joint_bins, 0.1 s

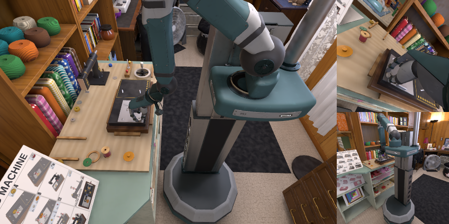R joints 99 47 139 -45 1, 22 -387 965, -1 -3 -100, -18 -98 3, 1, tips 7 35 125, 26 55 125, 6 45 68. Torso joints 838. Base. Camera 545 -262 1606, -66 1 -75, -2 100 2

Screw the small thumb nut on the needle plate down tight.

128 128 128 128 128 0 128 128 128 127 127 128 128 128 128 128 128 128 128
